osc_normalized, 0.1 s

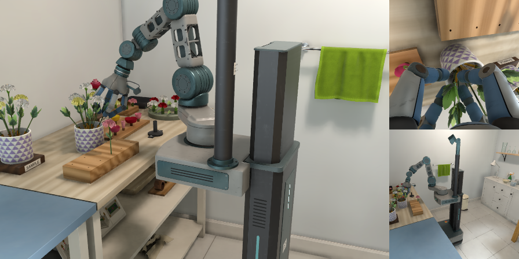R 536 -80 947, 32 28 -90, 65 63 43, 27, tips 0 -24 156, 21 0 154, 0 22 157, -21 0 155. Base. Camera -453 1178 1385, 41 -86 -31, -90 -43 1

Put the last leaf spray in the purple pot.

[-0.023, -0.023, 0.058, 0.000, 0.000, 0.000, 0.43, 0.000, -0.021, 0.004, 0.027, 0.000, 0.002, 0.000, 0.019, 0.003, -0.026, 0.000, 0.007, 0.000, 0.000, 0.000]
